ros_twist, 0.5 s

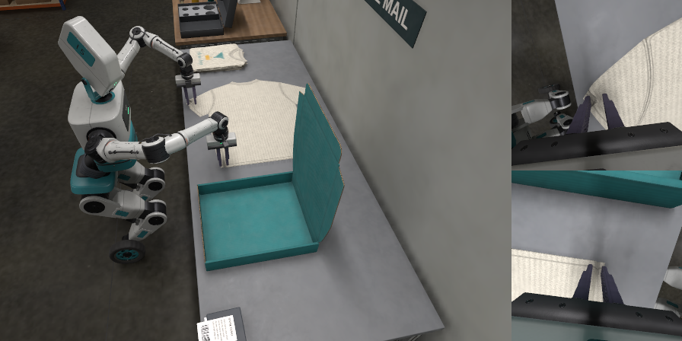R 551 -242 14, 1 0 -100, -100 2 -1, 21. L 444 261 15, 0 0 -100, 100 -3 0, 29. Base. Camera 459 -1339 1181, 15 65 -75, 98 -21 1

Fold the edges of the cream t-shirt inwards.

right_twist: {linear: {x: -0.001, y: -0.001, z: 0.000}, angular: {x: 0.00, y: 0.00, z: 0.00}}
right_gripper: {position: 0.011}
left_twist: {linear: {x: 0.000, y: -0.001, z: 0.000}, angular: {x: 0.01, y: -0.01, z: 0.00}}
left_gripper: {position: 0.013}
cmd_vel: {linear: {x: 0.000, y: 0.000}, angular: {z: 0.000}}
